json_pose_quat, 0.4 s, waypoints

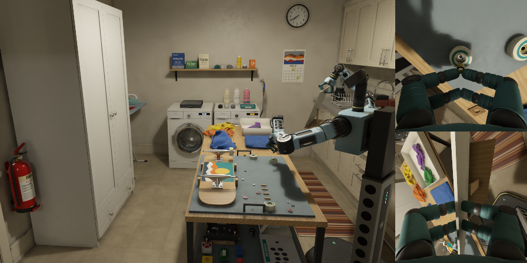R 484 -419 410, 42 13 -90, -86 -27 -44, 0, tips 19 -7 107, 19 5 107, -19 6 107, -19 -7 108. L 450 223 83, 0 1 -100, 99 13 0, 2, tips 19 8 109, 19 -10 110, -19 -6 107, -19 6 107. Base. Camera -633 1809 738, 74 -62 -26, -65 -76 -1
{"right": {"position": [0.484, -0.419, 0.410], "rotation": [0.180, -0.785, 0.578, -0.133], "gripper": 0.000, "thumb": [0.019, -0.007, 0.107], "index": [0.019, 0.005, 0.107], "middle": [-0.019, 0.006, 0.107], "ring": [-0.019, -0.007, 0.108]}, "left": {"position": [0.450, 0.223, 0.083], "rotation": [0.003, -0.661, -0.751, -0.002], "gripper": 0.002, "thumb": [0.019, 0.008, 0.109], "index": [0.019, -0.010, 0.110], "middle": [-0.019, -0.006, 0.107], "ring": [-0.019, 0.006, 0.107]}, "base": [0.000, 0.000, 0.000]}

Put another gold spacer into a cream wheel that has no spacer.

{"right": {"position": [0.483, -0.418, 0.411], "rotation": [0.180, -0.785, 0.577, -0.133], "thumb": [0.019, 0.002, 0.099], "index": [0.019, -0.007, 0.097], "middle": [-0.019, -0.008, 0.096], "ring": [-0.019, 0.009, 0.089]}, "left": {"position": [0.449, 0.224, 0.068], "rotation": [0.002, -0.661, -0.751, 0.000], "gripper": 0.000, "thumb": [0.019, 0.003, 0.105], "index": [0.019, -0.001, 0.103], "middle": [-0.019, 0.000, 0.103], "ring": [-0.019, 0.000, 0.103]}}
